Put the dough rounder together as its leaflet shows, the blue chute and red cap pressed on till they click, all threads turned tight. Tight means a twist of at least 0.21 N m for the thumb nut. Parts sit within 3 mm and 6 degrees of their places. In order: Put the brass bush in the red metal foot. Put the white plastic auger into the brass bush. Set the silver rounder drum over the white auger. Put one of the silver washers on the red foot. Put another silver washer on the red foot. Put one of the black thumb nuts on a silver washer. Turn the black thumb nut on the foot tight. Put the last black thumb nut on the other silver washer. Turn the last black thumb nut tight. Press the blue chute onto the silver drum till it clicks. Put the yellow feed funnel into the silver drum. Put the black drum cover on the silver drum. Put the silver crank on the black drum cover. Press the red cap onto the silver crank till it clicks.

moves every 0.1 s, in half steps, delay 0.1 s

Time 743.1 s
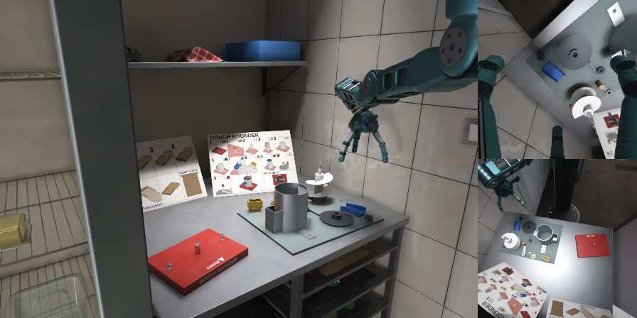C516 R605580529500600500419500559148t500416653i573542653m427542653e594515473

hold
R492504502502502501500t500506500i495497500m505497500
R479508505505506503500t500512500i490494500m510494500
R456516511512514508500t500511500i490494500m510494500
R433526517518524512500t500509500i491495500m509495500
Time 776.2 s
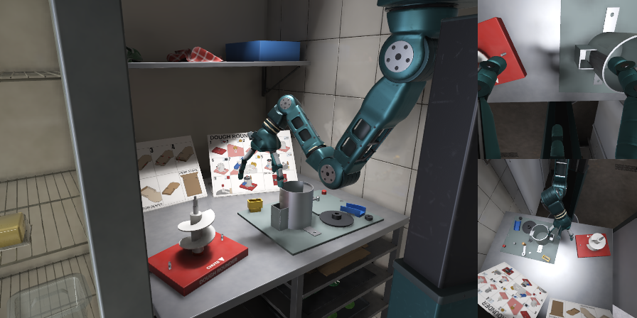C516 R521591509499600500600501503146t500418653i570540652m429541653e567571463

R557508542
R557510542501498498500
R557512542501498498500
R558514540
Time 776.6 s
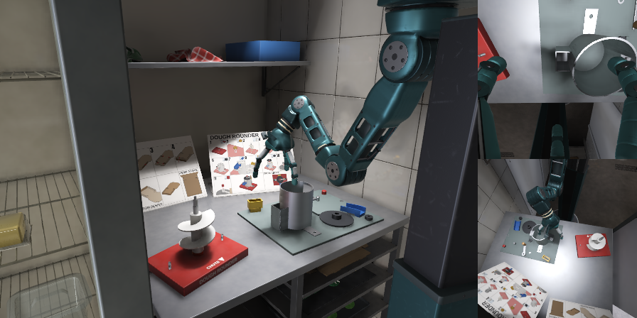C516 R533593517499600500600501505146t500418653i570540652m429541653e573571467

R558516540500498500500
R551518536
R544522531501498498500
R532526524501498498500
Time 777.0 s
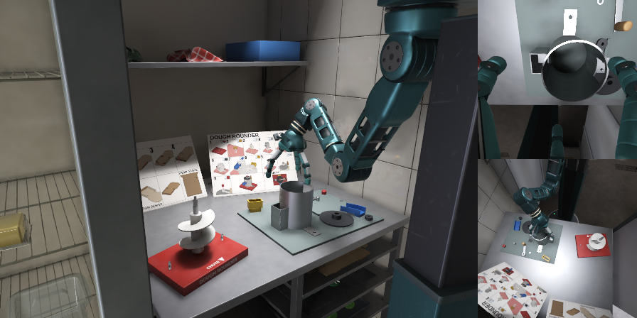C516 R545597526499600500600501506146t500418653i570540652m429541653e578570470

R519526514
R509522505
R502518501
R500510500
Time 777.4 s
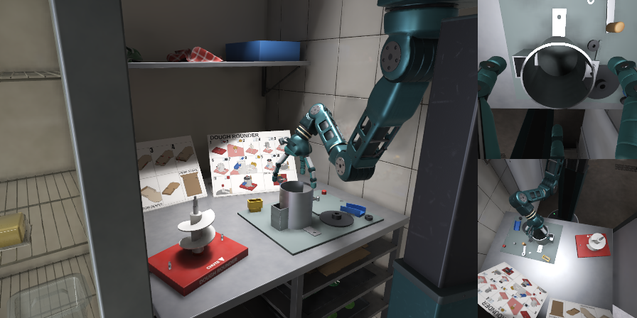C516 R549602528500600500600500507146t500418653i570540652m429541653e579570470

hold
R500500500
hold
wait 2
R500518500t500506500i496497500m503498500
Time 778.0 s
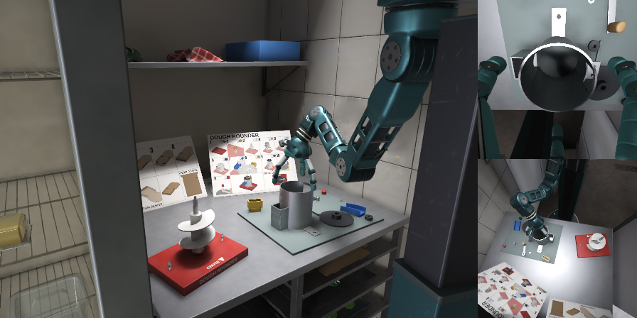C516 R549603528500600500600500507146t500418653i570540652m429541653e579570470

R500538500
R501544498i496498500m503498500
R500538500500498500500t500502500i496498500m503498500
R500526500t500502500i496498500
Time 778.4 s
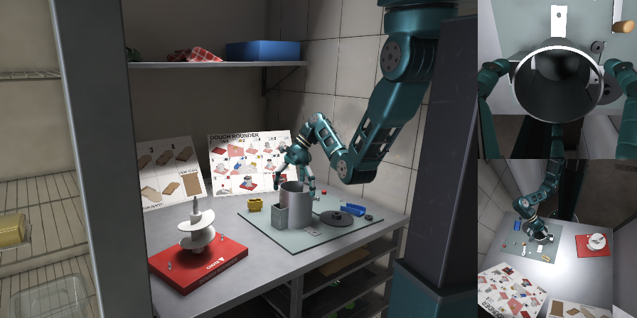C516 R549611528500600500600500507134t500425653i565537653m434538653e579571467

R500512500t500502500i496498500m503498499
R500504500t500503500i496498500m503498499
Rt500503500i496498500m503498500
Rt500503500i499500500m504498500
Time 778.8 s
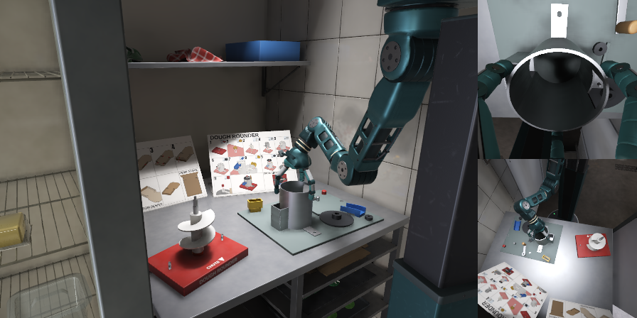C516 R549612528500600500600500507125t500429653i561535652m438536652e579572467

Rt500503500m504497500
Rt500503500m504498500
Rt500505500i490494501m508495501
Rt500519501i471483500m526485500
Rt500534499i455474494m544475495
Rt500538497i451472490m549472491
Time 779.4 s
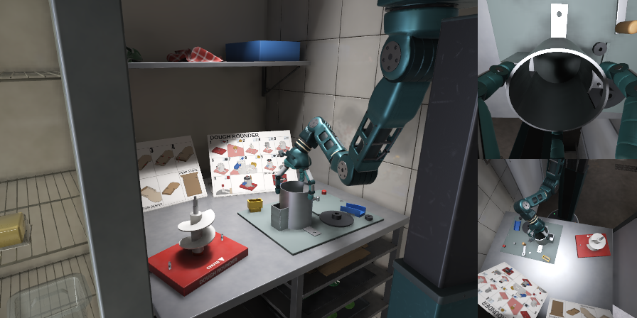C516 R549612528500600500600500508119t500432653i559534653m442534653e580572467

hold
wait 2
R500478500
R494458499498498499500
R461458490493480500500
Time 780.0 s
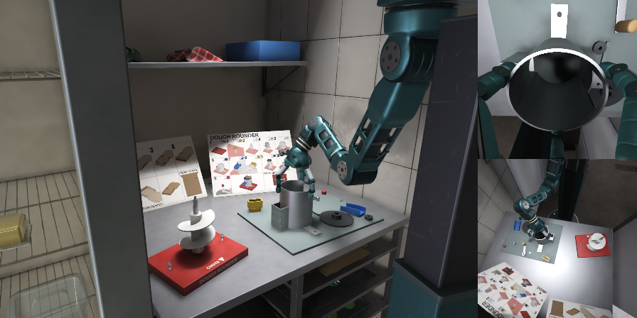C516 R549609528500600500600500508118t500432653i558534653m442534653e579571468

R427470477488462500500
R401478475488450500500
R387482478493444500500
R380484486501442503500
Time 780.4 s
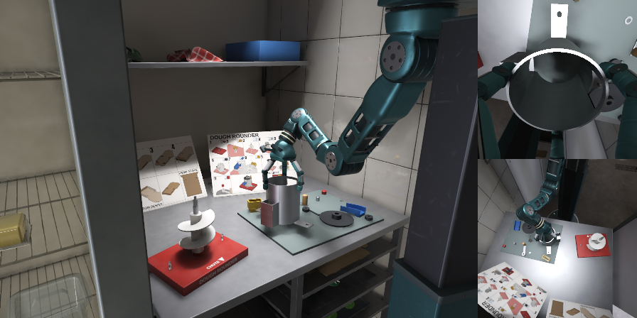C516 R529604523502600493591501541118t500432653i558534653m442534653e568564476

R383482492510442503500
R389480498518440504500
R397482500524438503500
R407484502528438501500
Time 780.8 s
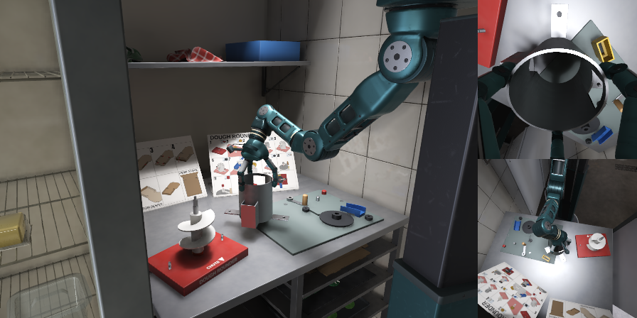C516 R505602523502600506564494577118t500432653i558534653m442534653e552554479

R419484502531438500500
R430484504531438500500
R437486504529438499500
R444488503526438499500
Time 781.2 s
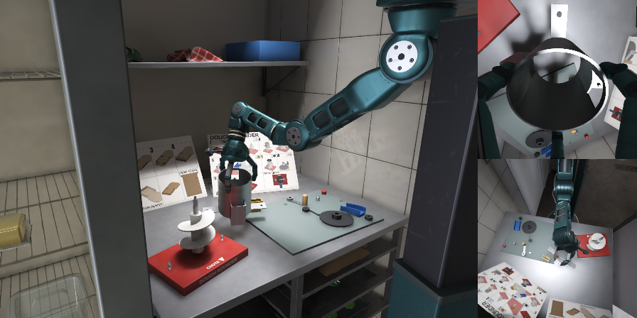C516 R489600525495596527522475594118t500432653i558534653m442534653e540547478

R450488502524436498500
R457488502523434497500
R461488499521434496500
R464488497518434497500
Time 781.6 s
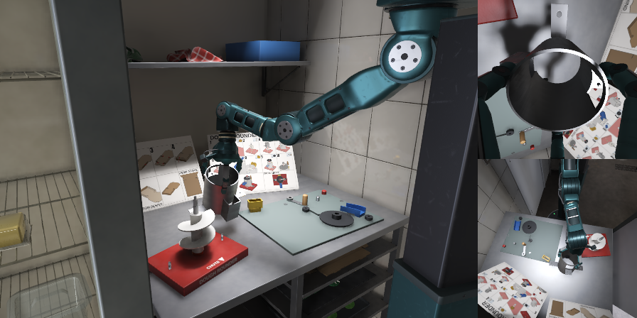C516 R478598525481591537476460588118t500432653i558534653m442534653e534542475

R467484496518434494500
R473482495516434493500
R475480492515434490500
R477478491515436490500
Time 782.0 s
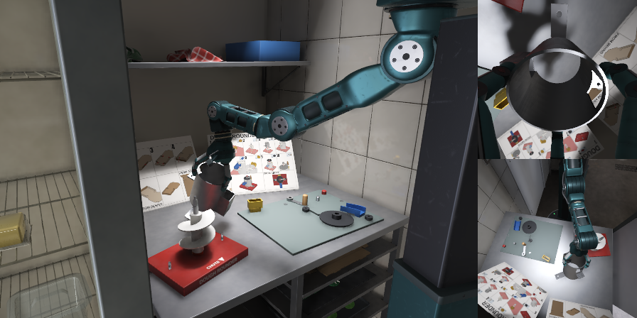C516 R471595524468588534436453561118t500432653i558534653m442534653e530539474

R480476490513434489500
R482472487513434487500
R484468483512434484500
R488464481511436481500
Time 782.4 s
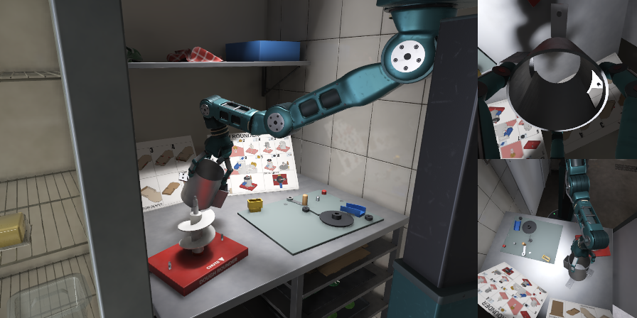C516 R467591522462589524411458518118t500432653i558534653m442534653e527536472

R489462479510436480500
R490456475510436480500
R492454471508436479500
R494448468509436477500
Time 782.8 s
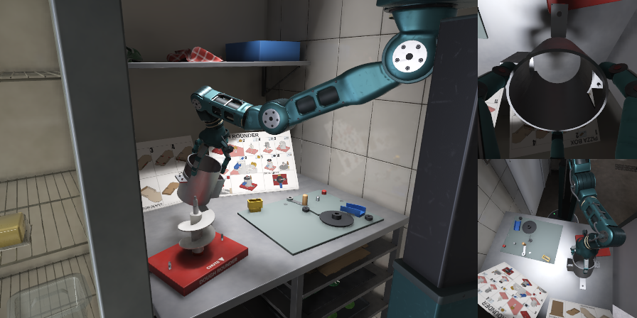C516 R465583516468594513408473471118t500432653i558534653m442534653e523533469

R493444465507436476500
R493440461507436476500
R495436457507436476500
R495434450505436477500
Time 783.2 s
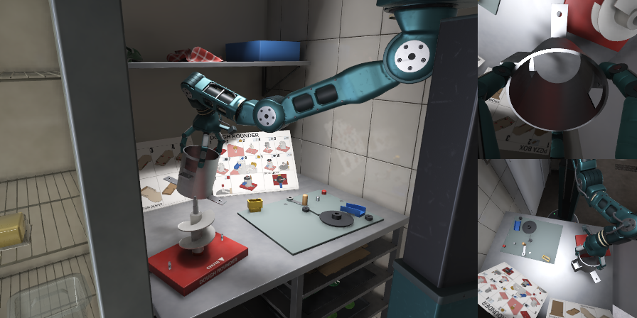C516 R464571508481598505430490430118t500432653i558534653m442534653e518531463

R495430447504436479500
R496432441501436482500
R496438434498434485500
R495450427497432486500
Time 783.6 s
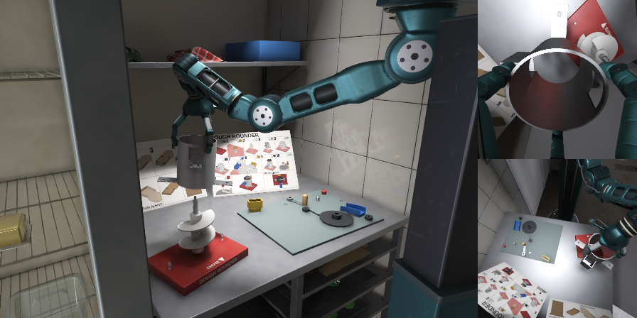C516 R463557496494600500470498405118t500432653i558534653m442534653e515530457

R496466422495432490500
R500492411494434494500
R503516406495438497500
R509546412503452499500
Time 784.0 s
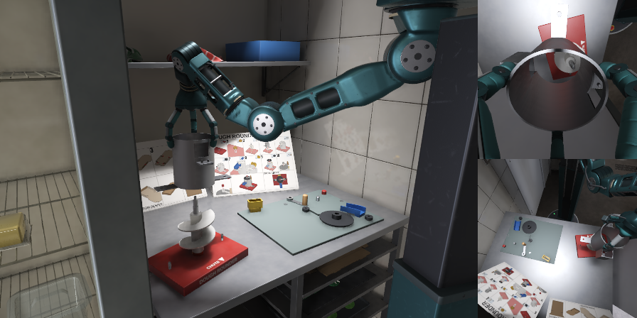C516 R462555477501600495519495402118t500432653i558534653m442534653e515537448

R511566427511470502500
R510572457508486502500
R504568486
R501566503
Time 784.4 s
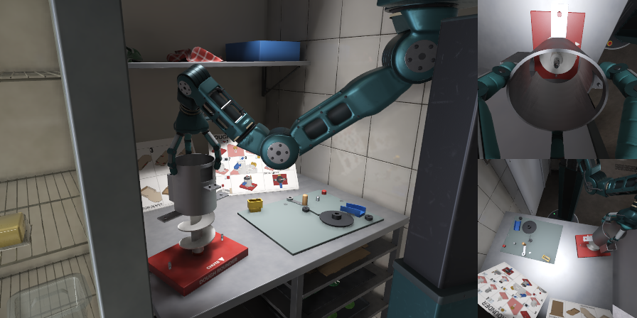C516 R464571467500600500533500406118t500432653i558534653m442534653e523551440

R500566504
R502564501
R501564498
R502564497
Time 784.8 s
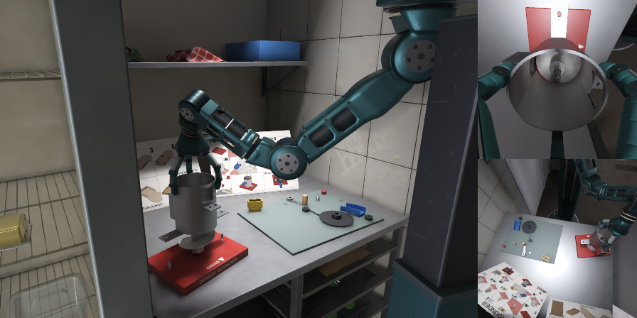C516 R464586468501600500533500405118t500432653i558534653m442534653e528556439

R501562498
R502554501
R502542501
R502522501
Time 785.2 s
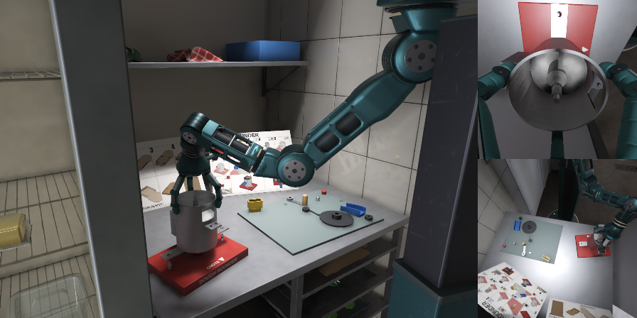C516 R464599468500600500533500405118t500432653i558534653m442534653e531560438

hold
hold
hold
hold
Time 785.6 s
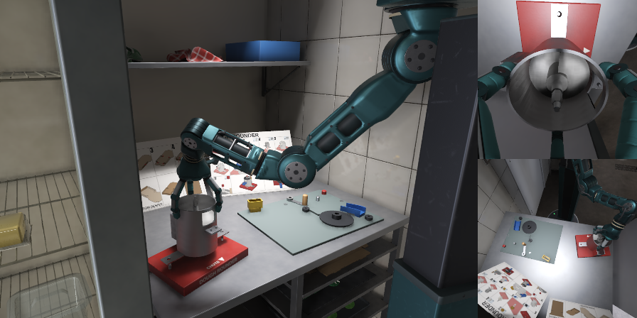C516 R464600468500600500533500405118t500432653i558534653m442534653e532560438

hold
R501498498
R500502500502498501500
R502504501
R502502501500500500500
R503502499
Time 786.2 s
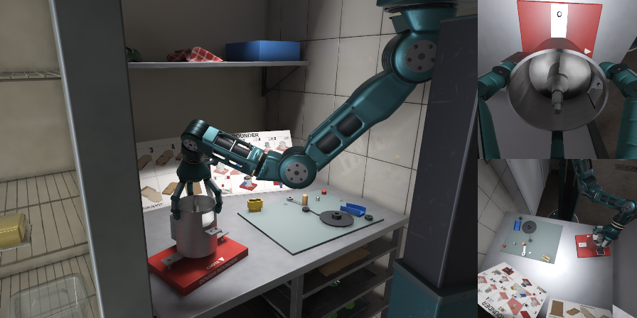C516 R464601468500600501533500406118t500432653i558534653m442534653e532560438

R500502500
R500502500
R500502500
R501506498
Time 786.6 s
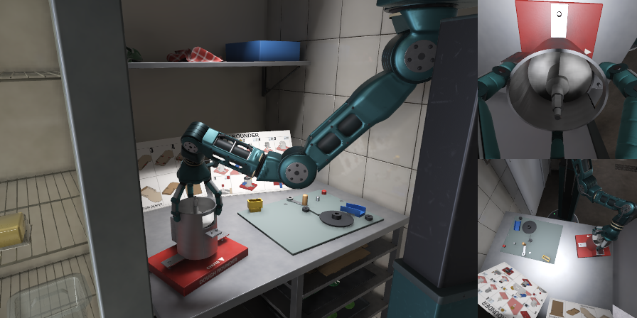C516 R463602468500600500533500406118t500432653i558534653m442534653e532560438

R503510499
R503512499
R502512501
R500508500
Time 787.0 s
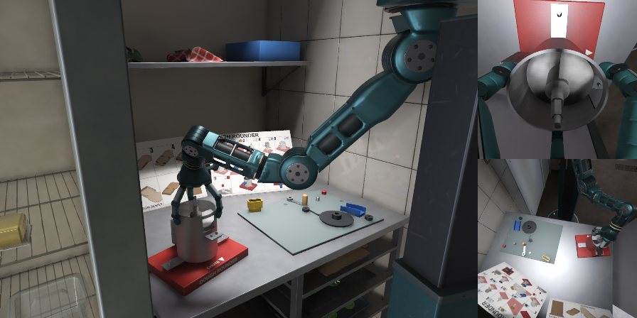C516 R464606468500600500533500406118t500432653i558534653m442534653e533561438

R500504500
hold
hold
R503500499t500535498i457475494m543474494
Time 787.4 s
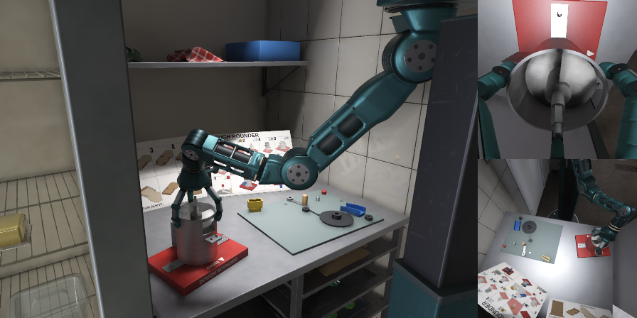C516 R463607468500600500533500406119t500432653i558534653m441534653e533561438

Rt500528500i464479497m537478497
Rt500509502i480488503m520488503
Rt500494502i500500503m501500503
R501502498t500486500i509505501m491505501
Rt500489499i514508498m486508498
Rt500493499i512507498
